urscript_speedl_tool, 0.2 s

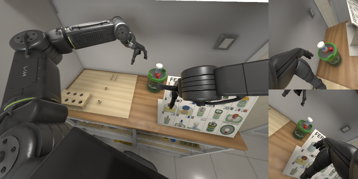R 169 318 228, 0 100 0, 41 0 91, 81, tips 13 -10 103, 18 89 104, 3 90 105, -11 90 102, -24 88 86. L 29 292 481, 2 100 1, -82 2 -57, 81, tips 13 11 103, 20 -89 104, 5 -89 106, -8 -33 55, -18 -33 50. Base. Head 24 49. Camera 1423, 0 76 65, 100 0 0

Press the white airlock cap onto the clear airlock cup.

halt
